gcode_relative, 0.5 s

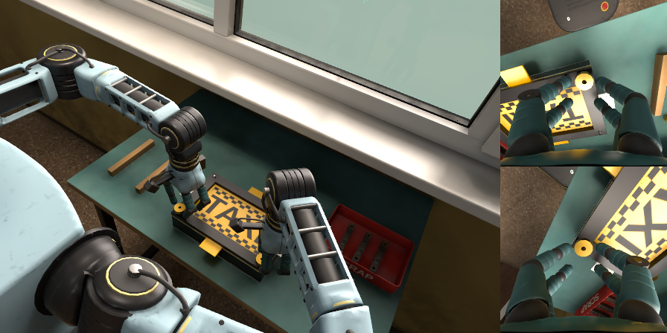R 358 -306 78, -1 0 -100, 82 57 -1, 33, tips 18 -24 131, 19 25 131, -19 24 131, -19 -25 131. L 363 -74 78, 0 0 -100, 26 96 0, 33, tips 18 25 131, 19 -24 131, -19 -24 131, -19 24 131. Base. Camera -11 -420 731, 62 32 -72, 55 -83 10

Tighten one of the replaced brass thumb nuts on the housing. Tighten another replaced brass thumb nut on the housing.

T1 G91 G1 X-8.0 Y-2.2 Z0.6 A0.2 B-0.4 C-28.5 S6.1
T1 M100 (thumb) 0.0 10.6 -2.9
T1 M100 (index) 0.0 -15.4 -5.0
T1 M100 (middle) 0.0 -14.4 -4.0
T1 M100 (ring) 0.0 15.6 -5.0
T2 G91 G1 X-4.7 Y-7.6 Z0.4 A0.1 B0.1 C-28.5 S5.9
T2 M100 (thumb) 0.0 -15.8 -5.9
T2 M100 (index) 0.0 22.4 -9.0
T2 M100 (middle) 0.0 22.4 -10.0
T2 M100 (ring) 0.0 -23.6 -10.0
